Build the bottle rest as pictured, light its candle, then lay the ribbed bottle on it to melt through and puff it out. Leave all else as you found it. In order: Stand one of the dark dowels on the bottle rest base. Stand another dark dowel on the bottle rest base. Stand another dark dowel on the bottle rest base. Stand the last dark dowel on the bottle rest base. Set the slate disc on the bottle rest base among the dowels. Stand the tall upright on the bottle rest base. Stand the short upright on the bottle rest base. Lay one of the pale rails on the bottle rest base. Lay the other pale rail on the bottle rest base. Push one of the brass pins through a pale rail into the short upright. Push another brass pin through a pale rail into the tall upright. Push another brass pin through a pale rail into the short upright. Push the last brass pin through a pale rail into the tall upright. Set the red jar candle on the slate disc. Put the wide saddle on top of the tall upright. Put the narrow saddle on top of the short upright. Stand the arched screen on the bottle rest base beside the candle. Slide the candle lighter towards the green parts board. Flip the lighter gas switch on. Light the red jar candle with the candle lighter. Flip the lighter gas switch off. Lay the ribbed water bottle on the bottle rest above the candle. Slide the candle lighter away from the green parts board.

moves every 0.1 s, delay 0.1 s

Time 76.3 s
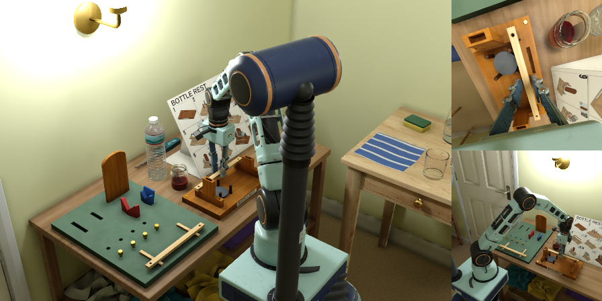C532 R494778660500600500422500562028e520656594

R500495500
R500487500
R498475496
R496462490
R492461477
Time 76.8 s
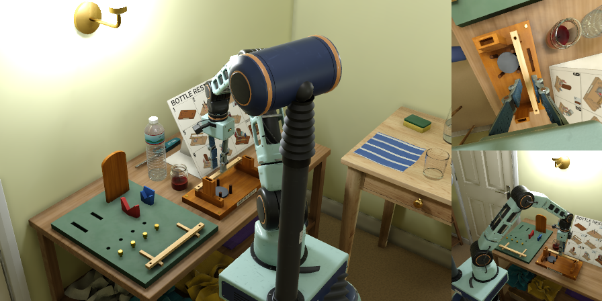C532 R493767658500600501422499562028e521650588

R487472463
R483484454499500500504
R481493450
R481499449
R481501448
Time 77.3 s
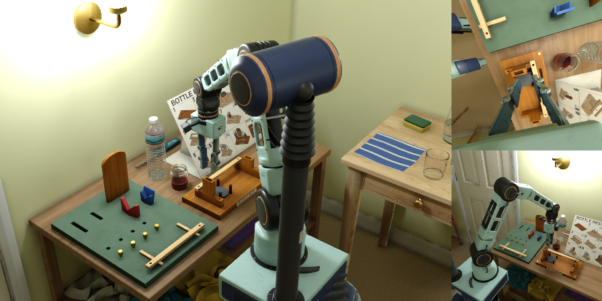C532 R484759633500600501422499562032e521639570

R482500448
R482500448
R482500448
R482500449
R482500450
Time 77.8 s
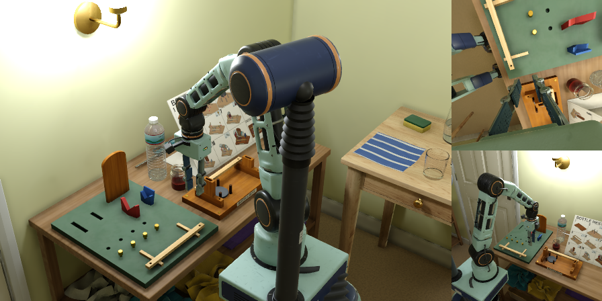C532 R474759604500600501422499562032e521634554

R481500450
R481505449
R482513451
R486523462
R491532475
